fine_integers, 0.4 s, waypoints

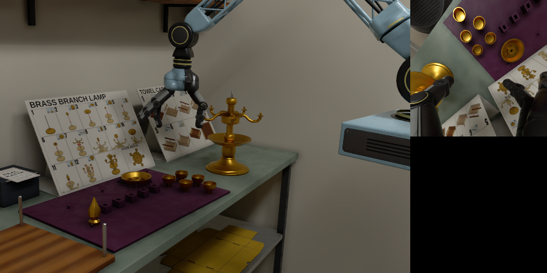R 741 214 196, 1 2 -100, 57 82 2, 109, tips 0 -67 176, 30 125 157, 0 65 178, -30 124 157. Camera -275 1194 476, 66 -72 -23, -73 -68 5
74114,21441,19573,9394,29974,317,10911,0,-6707,17572,3034,12465,15685,0,6534,17831,-3034,12443,15686

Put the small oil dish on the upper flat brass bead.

76434,33921,10887,5083,30986,306,10963,0,-6752,17566,3034,12431,15697,0,6510,17821,-3034,12451,15677
